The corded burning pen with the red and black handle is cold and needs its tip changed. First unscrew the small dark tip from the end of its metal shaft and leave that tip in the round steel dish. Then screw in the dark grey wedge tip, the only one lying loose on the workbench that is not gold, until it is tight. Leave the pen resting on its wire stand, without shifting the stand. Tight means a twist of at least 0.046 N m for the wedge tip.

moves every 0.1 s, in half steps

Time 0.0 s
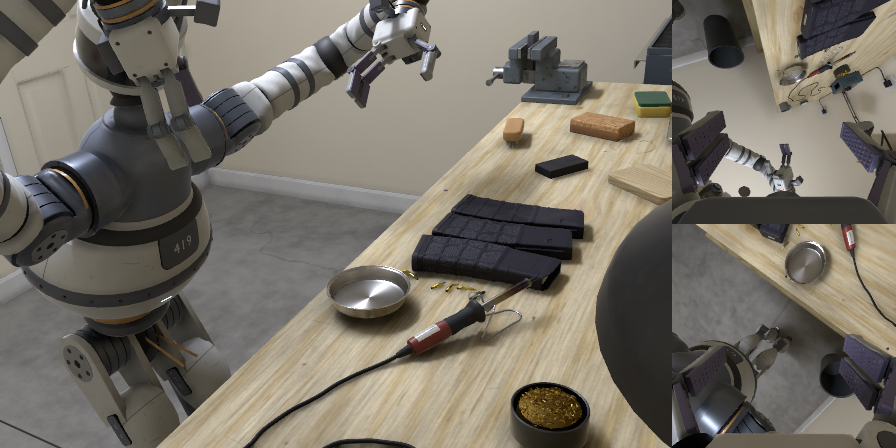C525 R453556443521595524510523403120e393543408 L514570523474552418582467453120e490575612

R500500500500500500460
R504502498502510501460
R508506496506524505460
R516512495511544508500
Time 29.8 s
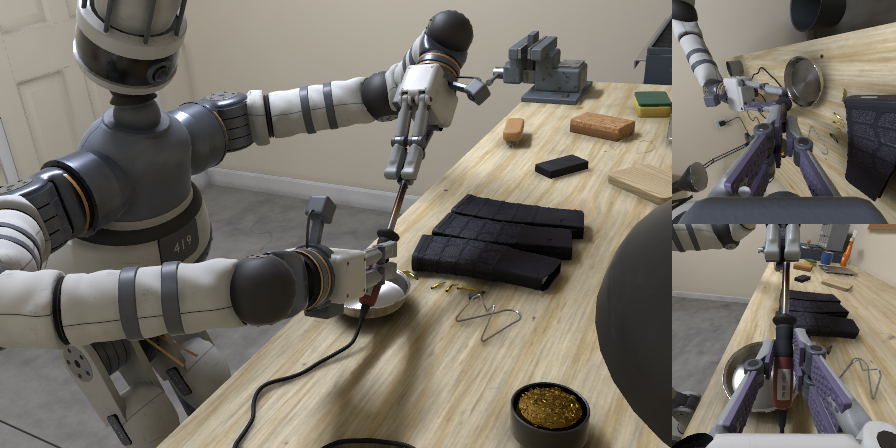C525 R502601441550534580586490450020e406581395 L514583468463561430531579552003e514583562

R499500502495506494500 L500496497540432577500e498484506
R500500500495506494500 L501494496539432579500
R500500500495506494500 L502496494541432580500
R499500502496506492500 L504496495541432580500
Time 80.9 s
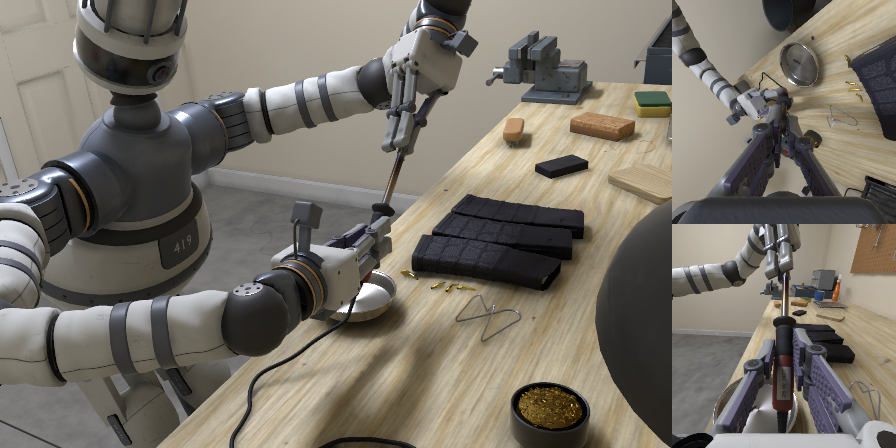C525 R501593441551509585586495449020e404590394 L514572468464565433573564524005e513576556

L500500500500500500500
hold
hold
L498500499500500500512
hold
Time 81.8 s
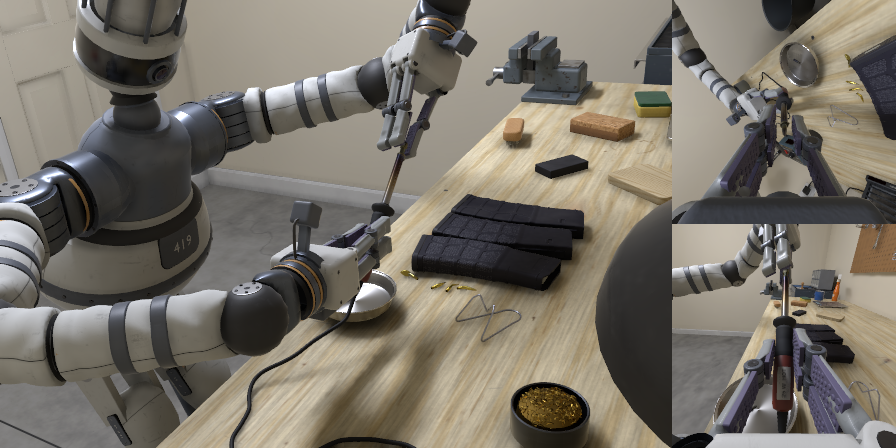C525 R501593441551509585586495449020e404590394 L514572468464565433573564524018e513576556

L500500500504494505500
R500500500500502497500 L498498499517470530500
R500500500498506493500 L497496498532444558500
R500498500496508492500 L497494498537432572500e498488503
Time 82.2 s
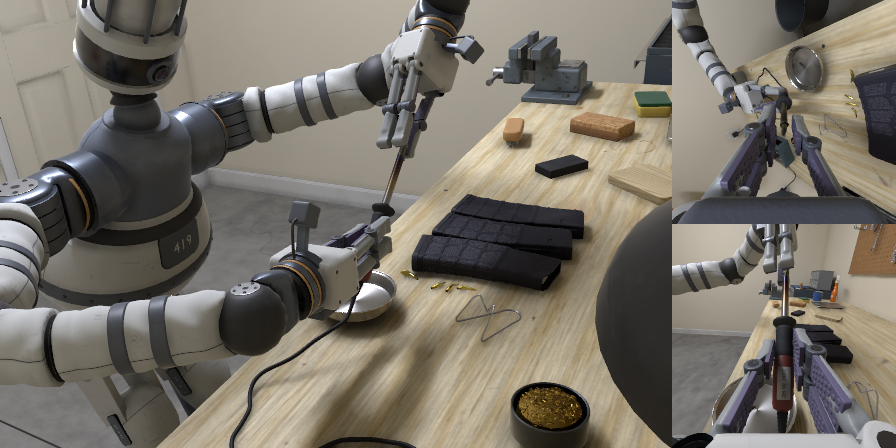C525 R501593441553509584585493447020e403590393 L514572467464565433551574545018e512574556

R499498502496506492500 L498496499540428574500
R499500502496506492500 L500496497541426575500
R498502499496506492500 L502496497541426575500e497484500
R497498500496508492500 L501494496540428577500
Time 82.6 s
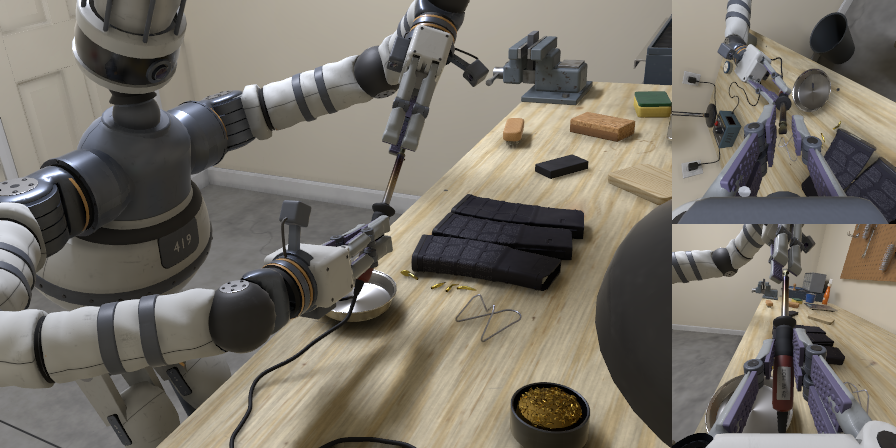C525 R500593441558508581581486444020e400590393 L514571467464565433478564574018e512571557

R499498502498508493500 L502496494539428576500
R499498502496506492500 L504496495540428574500
R497502500496506492500 L505498496541426575500e495488504
R500502500498506493500 L505500496540428574500
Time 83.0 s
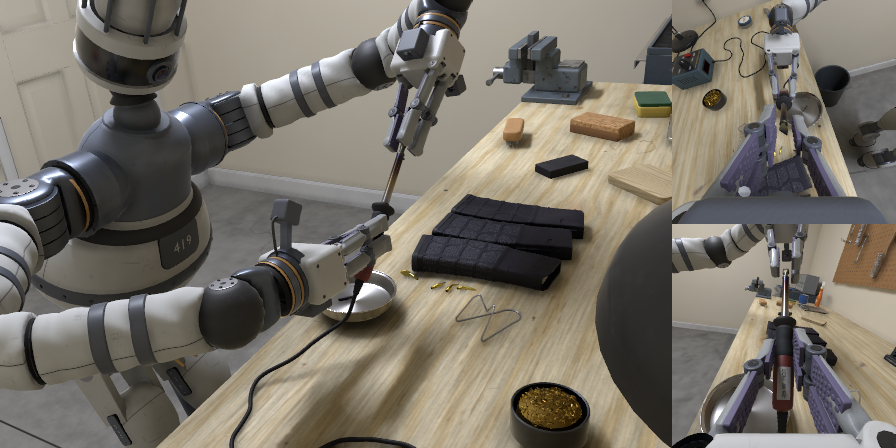C525 R500593441562508578577480440020e397591392 L514570466464565433419513557018e511568557

R499500502498506493500 L507500498541428575500
R500498500496508492500 L506500499541428575500
R497498500496508492500 L504502501540426574500
R497500500496506492500 L504504501540428574500e497494508
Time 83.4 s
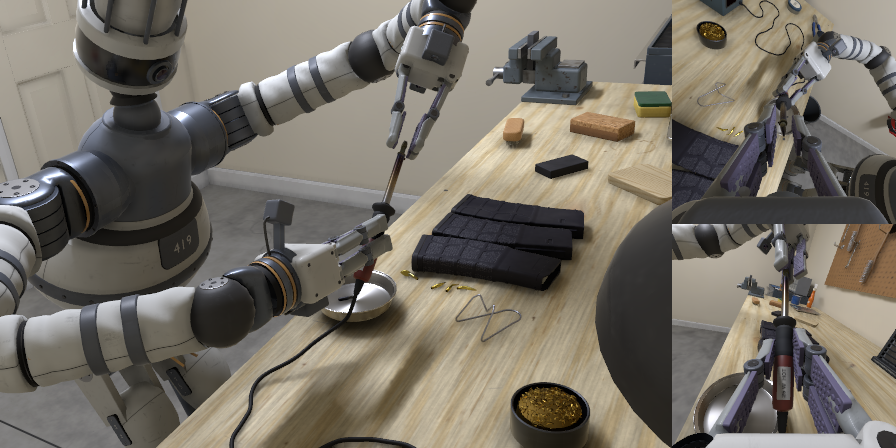C525 R500593441567506574573474436020e394592392 L515571465464565433411455504018e510564558

R499500502496506492500 L506504502539428576500
R500500500498506493500 L504504501540428574500
R500502500498508493500 L503504502541428575500
R499500502496508492500 L502504504541428575500
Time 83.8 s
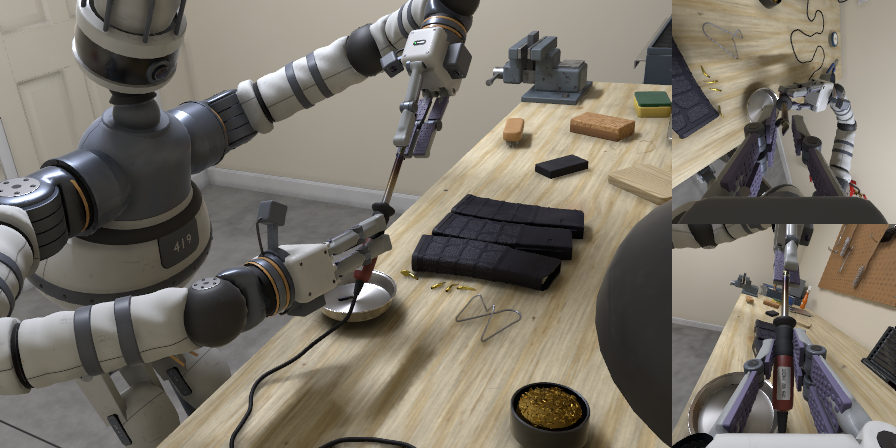C525 R500593441571504571568469434020e392592392 L516572466463565433459424449018e509561559

R499500502496508492500 L502506504540426574500e496490512
R499500502496506492500 L499504504540426574500
R497500500496506492500 L498504506540428574500
R499498502496506492500 L498500506539428576500
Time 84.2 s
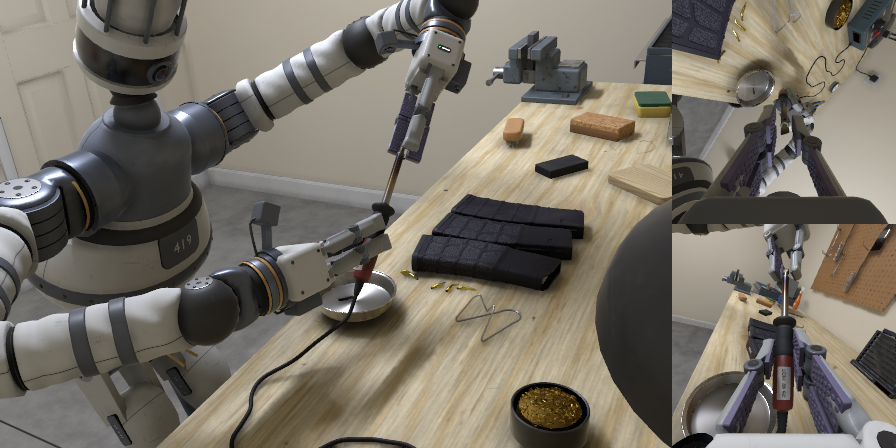C525 R500593441575503567563463431020e390594392 L516573467464565433534442426018e507558562

R500500500496506495500 L496502505539428576500
R500502500498508493500 L495502504540428574500e491482508
R498500499496508492500 L495500504541428575500
R499500502496506492500 L495500504541428575500
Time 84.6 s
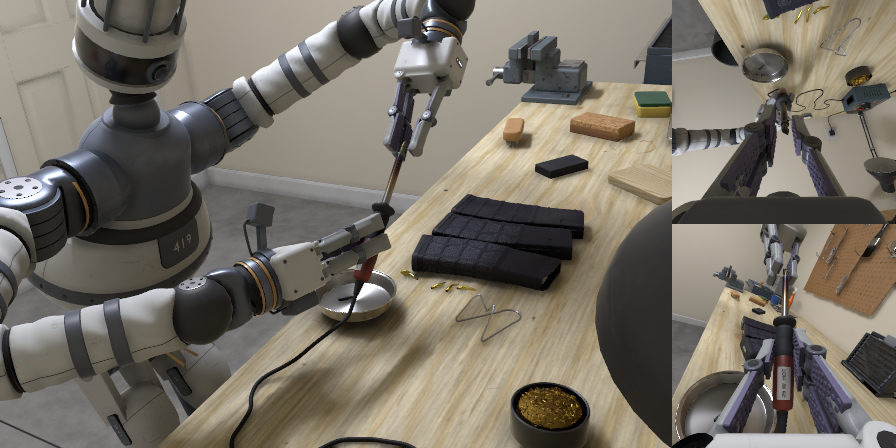C525 R499593442578501562557458429020e388595392 L515573467464564432587496450018e505554564

R499502502498506493500 L495500504538432570482
R499500502 L497500500522458544500
L499500502510484517500
R500500500500500500500 L500500500
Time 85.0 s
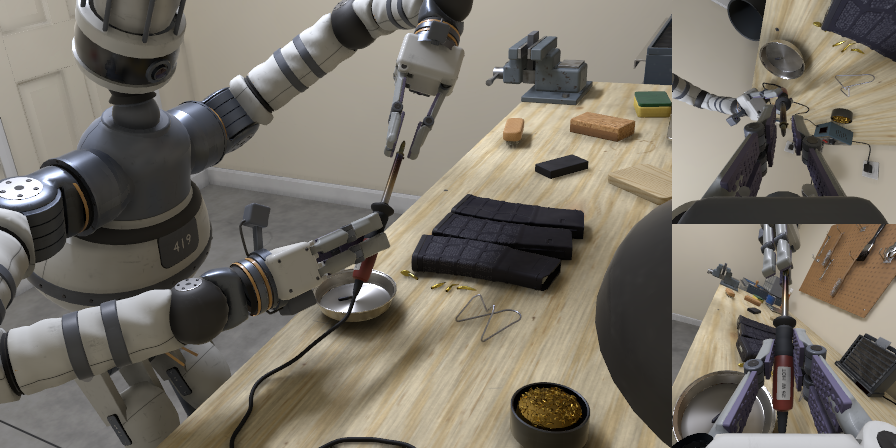C525 R499593442580499560554455428020e388596392 L515573468464565432593533482017e503551564

hold
hold
L500500500496504495500
R502500501500498503500 L503500500483528470500
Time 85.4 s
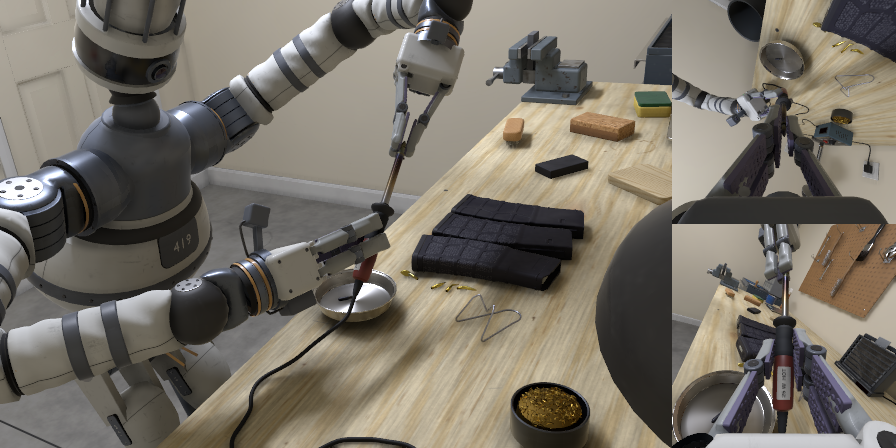C525 R499593442580499560553455428020e387596392 L515573468464565433593532481005e503550564

R503500500502494507500 L504500498468556442500e514524498
R501500498504492508500 L505500496462570427500
R501498498504494508500 L505500496460572426500
R500498500502494507500 L505500496460572426500
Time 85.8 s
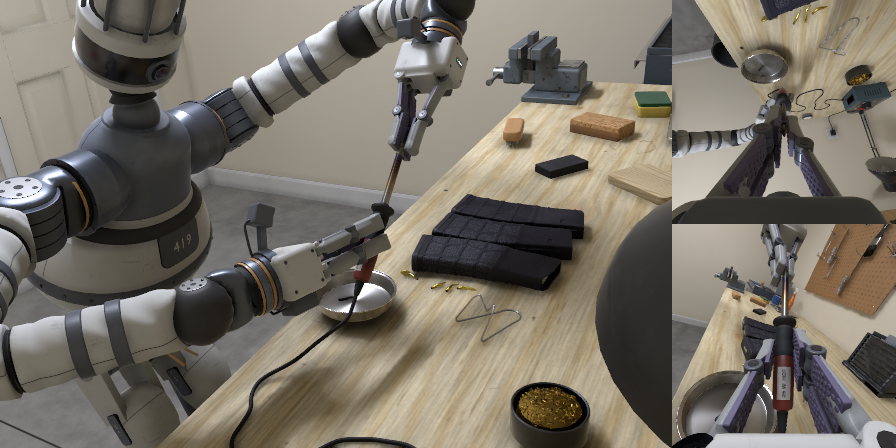C525 R499593442577501564558459430020e389594392 L516573467465565432582486444005e506555563

R501498498502494507500 L504498495460574426500
R501498498504494508500 L504498495460572426500e512524487
R501500498506494509500 L501498496459572425500
R503500500505494506500 L500496497459572425500
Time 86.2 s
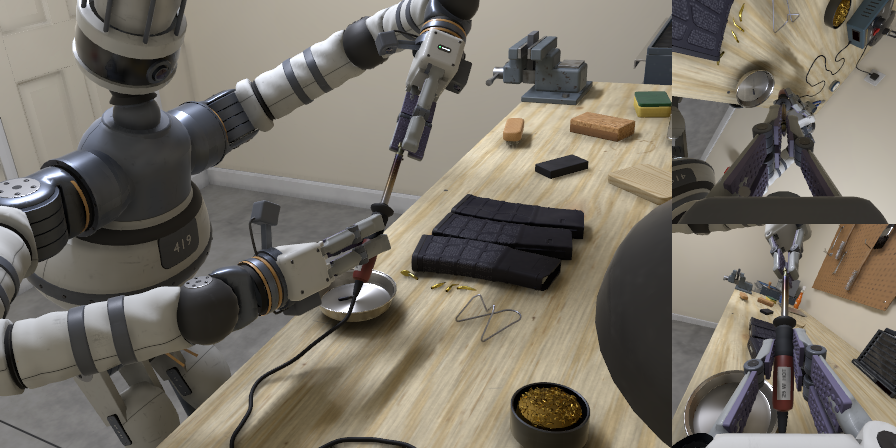C525 R499593441573504568565465433020e391593392 L517573466464564432514432428005e508560561

R503498500505494506500 L498494496461572424500
R501498498506494509500 L496496495460574423500
R501498498504496508500e503494500 L495498496460572426500e508520489
R503498500505496506500 L497498498460572426500
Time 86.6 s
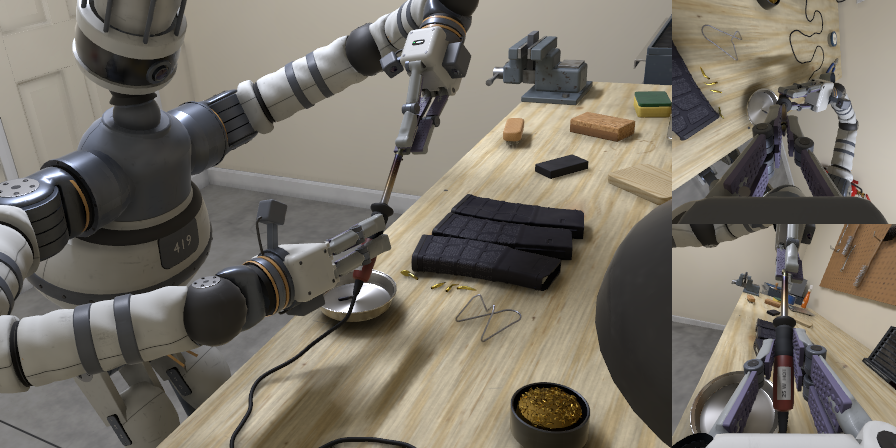C525 R500593441569506572570470435020e393591392 L516571466464564433450426456005e509562559

R503500500507494508500 L496498499460574426500
R501498498505494506500 L494498498460572426500
R501498498504494508500 L493498500460572426500e505516494
R500498500504494508500 L493498502461572424500
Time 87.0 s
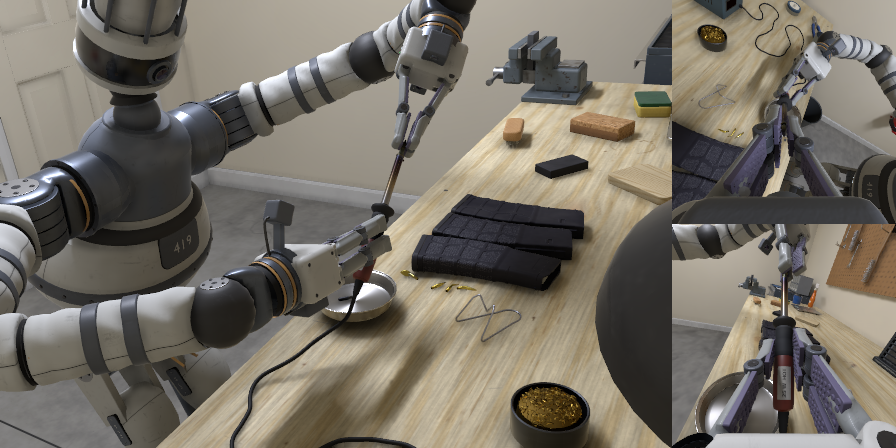C525 R500593441565507576575476438020e395591392 L515571465464565433407469520005e510566558

R502500501505494506500 L493500502460572426500
R503502500505494506500 L494502501460574426500
R503498500504494508500 L496502502459574425500e505520496
R500498500504494508500 L495502504460572426500
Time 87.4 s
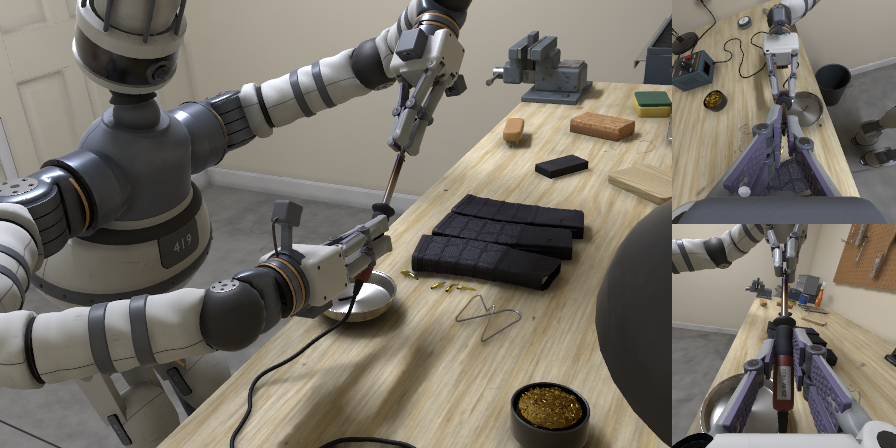C525 R500593441561508579579482441020e398590392 L514571466464565433431530566005e511568557

R500500503504494508500 L496504505460572426500
R502500501504494508500 L498504503460572426500e506520492
R502500501502492507500 L498504503459574425500
R502500501502492507500 L500506503460572426500
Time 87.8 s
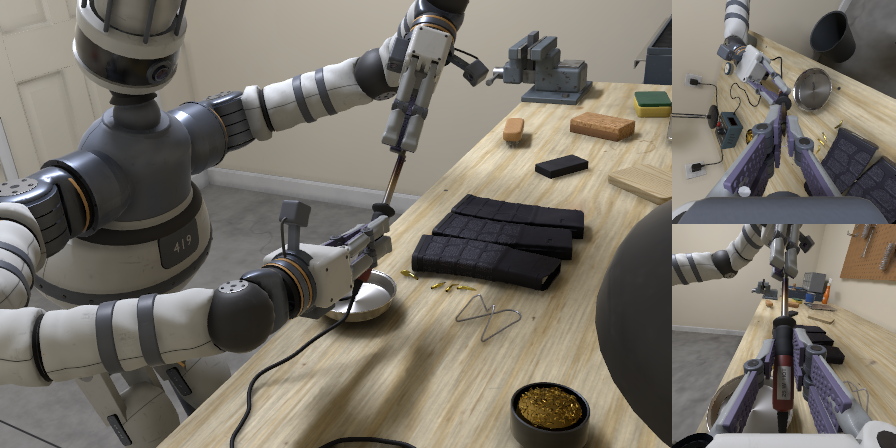C525 R500593441557509582582488444020e400589393 L513572467464565433499572570005e512573557

R502498501502492507500 L500504503460572426500
R500500500502492507500 L502506501460572426500e503518492
R502500501504494505500 L502504501462568430500
R500500503502496504500 L503504500476544455500
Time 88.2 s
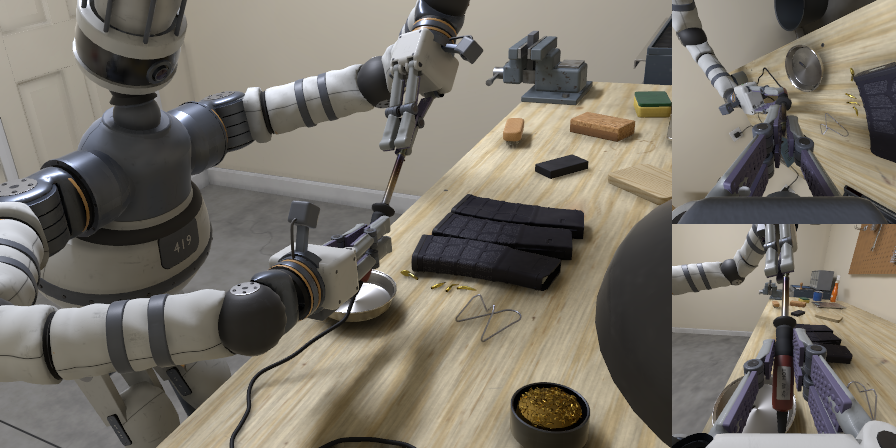C525 R501593440552509585586494449020e403589393 L514572468465565433566568531005e513576556

hold
L498500499500502497500
hold
L498500499500500500512
